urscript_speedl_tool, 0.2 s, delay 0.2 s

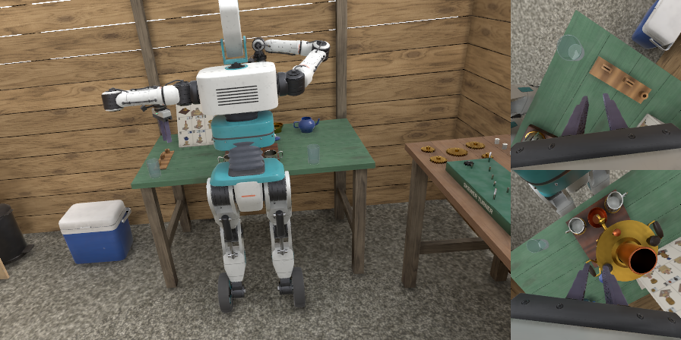R -16 550 1963, -1 100 2, -77 -2 64, 30. L -545 723 1916, 1 100 1, -63 0 77, 35. Base. Camera 1619, -4 45 89, 100 10 0

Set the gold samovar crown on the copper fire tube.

speedl(in_tool([-0.197, 0.177, 0.114, -0.13, -0.04, 1.67]), a=5) # right
rq_move(36) # right
speedl(in_tool([0.000, 0.000, 0.000, 0.00, 0.00, 0.00]), a=5) # left
rq_move(186) # left
set_base([0.000, 0.000, 0.00])
